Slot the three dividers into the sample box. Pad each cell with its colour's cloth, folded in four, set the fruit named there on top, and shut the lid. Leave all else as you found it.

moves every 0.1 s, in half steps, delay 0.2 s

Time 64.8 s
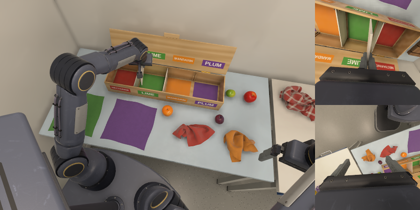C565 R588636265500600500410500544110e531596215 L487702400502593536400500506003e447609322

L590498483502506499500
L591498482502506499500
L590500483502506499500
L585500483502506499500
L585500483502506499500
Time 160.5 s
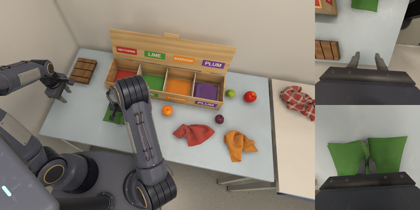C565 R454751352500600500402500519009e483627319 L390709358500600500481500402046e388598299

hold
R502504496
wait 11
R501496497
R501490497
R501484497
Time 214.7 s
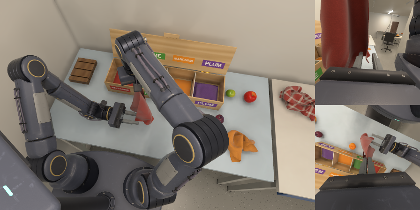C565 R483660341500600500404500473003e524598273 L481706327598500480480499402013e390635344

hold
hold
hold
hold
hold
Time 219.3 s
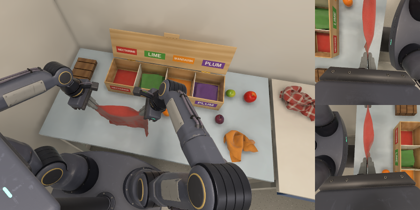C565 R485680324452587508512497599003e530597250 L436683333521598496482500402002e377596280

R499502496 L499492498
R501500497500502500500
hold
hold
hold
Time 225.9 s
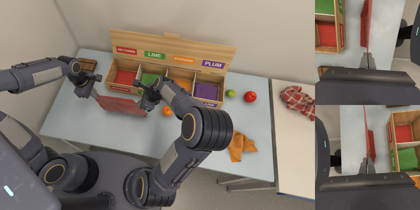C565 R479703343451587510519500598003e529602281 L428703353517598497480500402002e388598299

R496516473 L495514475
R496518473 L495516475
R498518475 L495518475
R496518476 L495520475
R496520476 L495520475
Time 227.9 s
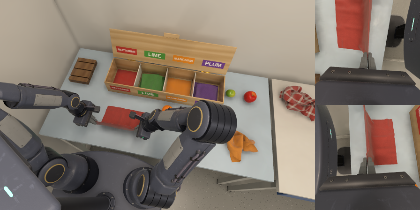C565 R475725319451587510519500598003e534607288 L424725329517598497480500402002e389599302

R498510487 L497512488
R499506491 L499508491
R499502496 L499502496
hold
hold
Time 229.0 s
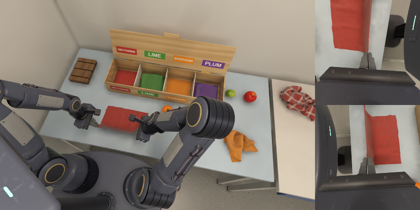C565 R475728319453588507519502598003e531608291 L424728329517598496480499402002e391600306

R507498524494500492500 L505498525496500501500
R508500526494500494500 L505500525494500502500
R507504524493500497500 L507502524494500502500
R507504524493500497500 L505504525494500502500
R505506525494500499500 L505506525496500501500
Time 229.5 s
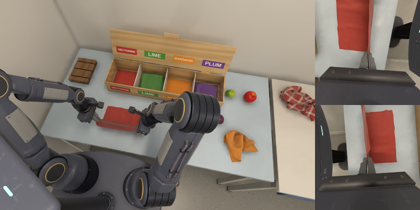C565 R477728326458591502519507598003e524607295 L426728336516598490481494402002e394603311

R505508525494500502500 L504508524496500501500
R507512524494500502500 L505510525494500502500
R506512523494500502500 L504512524494500502500
R506512523494500502500 L504512524494500502500
R506512523494500502500 L503512522494500502500
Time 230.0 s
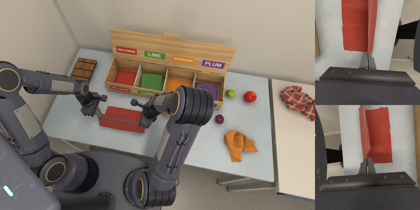C565 R479731333458591496519513597003e523611301 L427731343515598485481488403002e396607318

R505514521494500499500 L505514521494500502500
R503516519494500499500 L503514519494500502500
R503516519494500502500 L503516519494500502500
R505518518494500502500 L503518519494500502500
R505518518494500502500 L502520518494500502500
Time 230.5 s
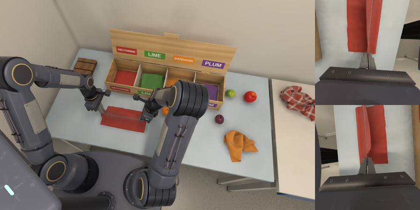C565 R480735339457590491518519597003e522616308 L428734350514597479481482403002e399612326

R503520519496502501500 L502520518496500501500
R504522517496500501500 L502520518496500501500
R503522515496500501500 L502522518496498501500
R505522514496500501500 L503522515497500502500
R505522514 L503522512498500501500
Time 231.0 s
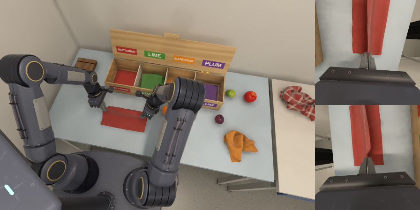C565 R481741345456589486518524595003e522623314 L429740355513596474481477405002e402619333

R503520512 L502520511498500501500
R501518509500500500500 L501520509
R502516506 L500516507
R502512503 L501510504
L501504502
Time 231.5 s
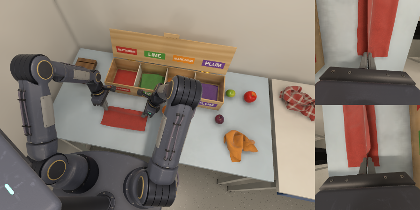C565 R481746348456588485518526595003e522628319 L430746358512595472482474405002e404624337

R500500500
hold
hold
R501498502497500499527 L500500500498500501528
R503498505 L501500504
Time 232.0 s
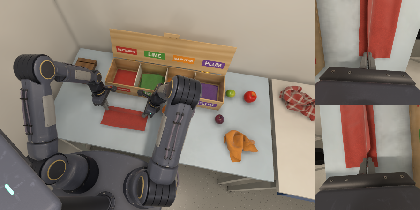C565 R482748349456588485518526595003e522629319 L430747359512595472482475405002e404625338

R502498506500502500500 L502500506499500498500
R502496506 L502498506
R502496506502500499500 L502496506502500499500
R502496506504500499500 L503496505503500501500
hold
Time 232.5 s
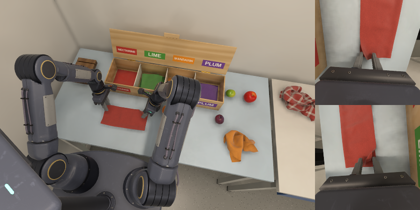C565 R482747351456588484519526595030e521629320 L431747361513595472482474405030e404626339

R500498500
hold
hold
R501498502502498499500 L499498503504500499500
R503498508506498498500 L500498507506500498500
R502498513509500499500 L502498513509502499500
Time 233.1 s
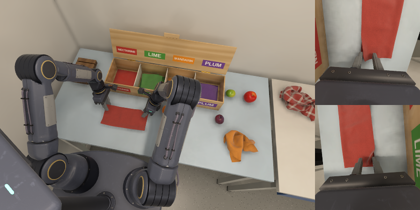C565 R482747352456589486519524595030e522629319 L431747362512596473482476405030e404626338

R502496513511500498500 L503496515511502498500
R502494511512500497500 L503492512512500497500
R503490508512500497500 L501490509514500495500
R502480503512500497500 L499482506513500498500
R506468501511500498500 L497470502512500499500
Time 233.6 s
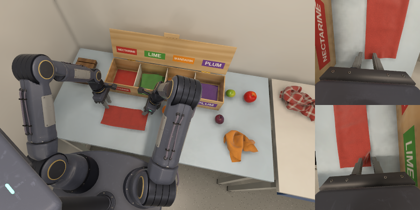C565 R483746355458591494519515597030e522627318 L431746365515597483481486403030e403623337

R506462498511500498500 L494462499511500498500
R505458497511500498500 L493458497511500498500
R506460494509500499500 L492460496508500497500
R504464492 L492464496506500498500
R504468488503500501500 L492466491
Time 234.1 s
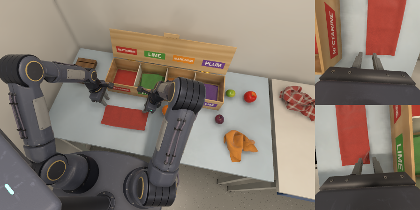C565 R484736355460591503519505598030e523618310 L430737365516598492480495402030e400615329

R503468483e508478473 L493466486503500501500
R503468479504500499500e509478470 L491468480503500501500
R500470476e505476468 L490470478504500499500
R499470474503498498500e503478469 L489470476
R499474477e501480473 L492474477502500499500
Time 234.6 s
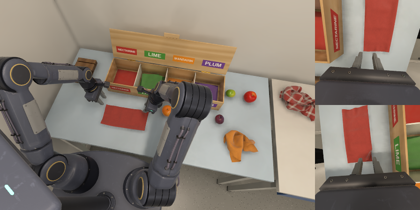C565 R485728351460591506519502598030e524612302 L428728362517598496480499402030e397609321

R498480479503500501500e502484477 L494480480502500499500
R499486484 L494486485
R500492490 L496492491
hold
R501500497
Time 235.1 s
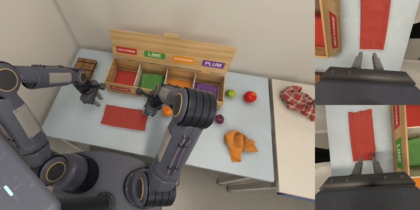C565 R485724347460591508519500598030e525608296 L426724358518598497480500402030e394605315

hold
R502498496500500500510 L501498497500500500524
R513494494501494497500 L505500497501504502500
R527490489501490497500 L508500494501510502500
R540488485502486496500 L510500493501514502500
R550486481501480494500 L513500494501516502500
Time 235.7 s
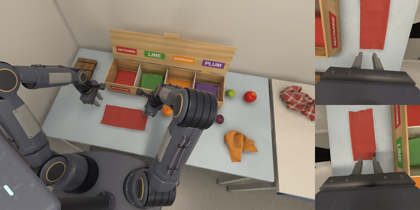C565 R487723346461592506516500599030e526608295 L427724358517599497478500402030e395605315

R559484477503476493500 L517502493502520503500
R568482476503472493500 L520504491502524503500
R577482472502470492500 L522506490502528503500
R586482471503468491500 L522506490502530503500
R585484469503468491500 L520506491502530503500
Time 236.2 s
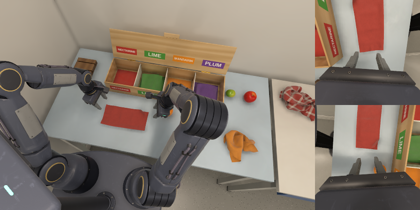C565 R500720341464593501498498600040e530606289 L430725356514599495463501407054e397606316

R585484469503466491500 L522508490502530503500
R587486468503466491500 L520508491502530503500
R585488469503466491500 L520508491502530503500
R585490469500468490500 L519508489502530503500
R588492469502466489500 L519508489504530502500
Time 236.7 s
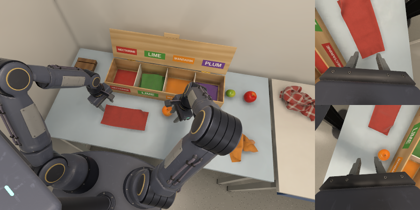C565 R526715333473596494465496594040e536604279 L437727354509599494437501423054e402607319

R588494469503466491500 L519510492504530502500
R584494467503466491500 L518510490502530503500
R587496468503466491500 L520510491502530503500
R587496468503466491500 L519510489504530502500
R585498469503470491500 L520508491503530501500
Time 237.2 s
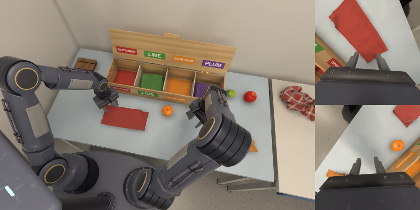C565 R549714325484598490437498578040e539604274 L442730352504600495418500443054e407609321

R585498469504472492500 L520508491503530501500
R585500469504474495500 L522510490503530501500
R585504469504476495500 L521510488503530501500
R581506469505478497500 L519510489503530501500e508512512
R581508469505478497500 L519512489503530501500e509512513
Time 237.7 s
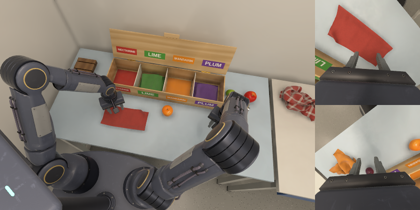C565 R573714317492599491419499558040e543606272 L448733350502600496405500469054e412611323

R585510469507478496500 L518514490503530501500e515512512
R584512470507478496500 L518516490502528499500
R584514467505478497500 L514520493502530499500
R580516468505478497500 L511520495503530501500
R576516470505480497500 L507522496503528501500
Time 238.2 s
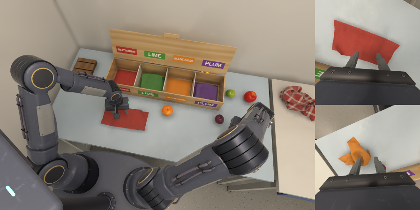C565 R596717309496600495409499540040e551611272 L454737347501600498400501496054e415614326

R572516471505482497500 L504522495503526501500
R561516476505484497500 L501526497503518501500
R551514480505486497500 L499528498502510499500
R541510482503488498500 L497532499
R530506487502492499500 L496530498500502500500
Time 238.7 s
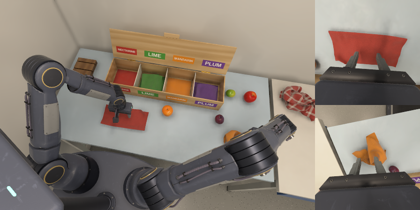C565 R615722302499600499403499524040e560619271 L456743347500600500402500518054e419618329

R516502492501496497500 L498518497
R504500495501498497500 L499504498
hold
R497498499
L499500498
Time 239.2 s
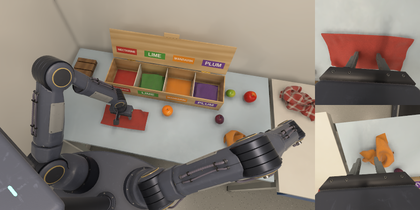C565 R621723300500600500402500519040e562621270 L456748347500600500402500519054e422621331

L499506498
L497512499
L497512499
L497508499
L498504497
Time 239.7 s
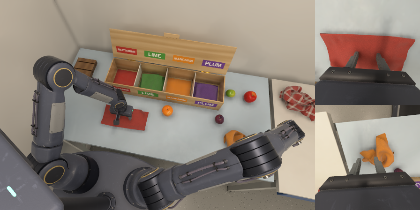C565 R621723300500600500402500519040e562621270 L456750347500600500402500519054e423622332

L498506497
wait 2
L496504498500500500490
L496504498500500500490
L496504498500498500490
hold
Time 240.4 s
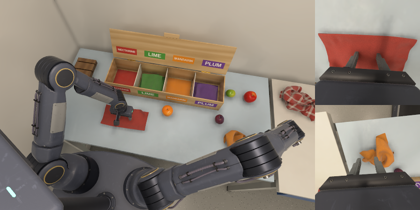C565 R621724300500600500402500519040e562621270 L456751347500600501402500519054e423622332

L498504497500500500490
L498504497500500500490
L496504498500500500490
hold
L496504498500500500490
L498504497500500500490
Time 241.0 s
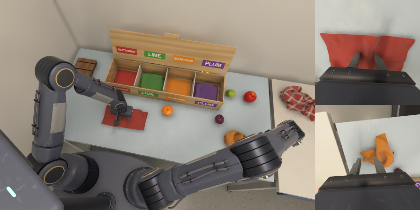C565 R621723300500600500402500519040e562621270 L456751347500600501402500519038e423622332

L498504497498500501490
L496504498498500501490
L496504498500500500490
L496504498500500500490
hold
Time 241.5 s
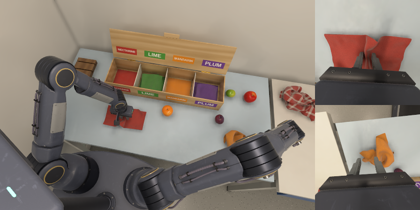C565 R621723300500600500402500519040e562621270 L456751347500600500402500519025e423622332

L496504498500500500491
L496504498500500500492
L496504498500500500492
L498504497500500500492
hold
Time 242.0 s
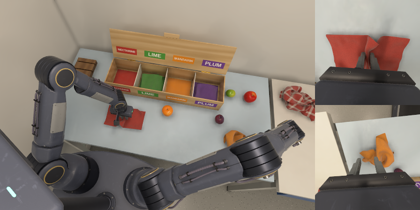C565 R621723300500600500402500519040e562621270 L456751347500600500402500519012e423622332

hold
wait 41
L499496498
L497490499
L496482498500500500495
L498474497
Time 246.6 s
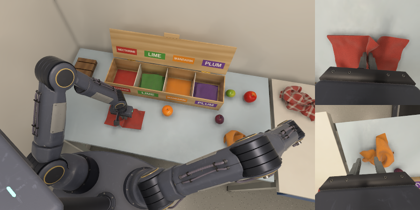C565 R621724300500600500402500519040e562621270 L456750347500600500402500519005e423621332

L499466498
L499462498
L497460499
L497458499
L499460498
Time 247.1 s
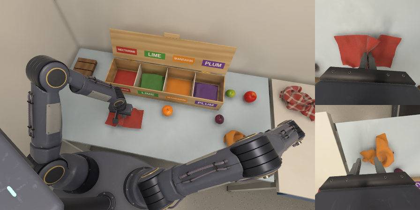C565 R621723300500600500402500519040e562621270 L456742347500600500402500519003e418616328

L499460498
L499460498
L497460499
L499460498
L499462498
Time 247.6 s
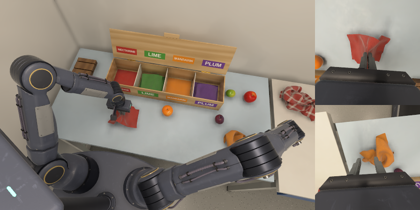C565 R621723300500600500402500519040e562621270 L456731347500600501402500519003e412611323

L497462499
L497460499
L497460499
L497460499497500499500
L495460503
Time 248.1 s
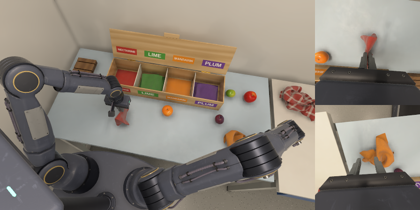C565 R621723300500600500402500519040e562621270 L456721347500600500402500519003e407607318

L494460506500500500500
L494460506
L494462506
L494466506
L494470506
